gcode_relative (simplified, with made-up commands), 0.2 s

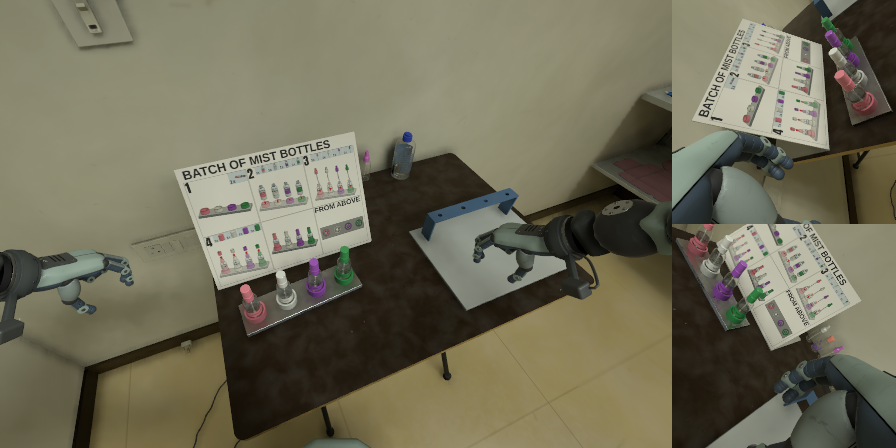R 433 -288 210, -1 0 -100, 76 65 -1, 49, tips 12 8 104, 20 70 106, 6 70 106, -8 34 55. L 379 382 211, -1 1 -100, -87 50 1, 49, tips 12 -8 104, 20 -70 105, 5 -70 105, -8 -34 55. Base. Head 0 48. Camera 131 0 661, 67 0 -74, 0 -100 0

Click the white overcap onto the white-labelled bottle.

M2
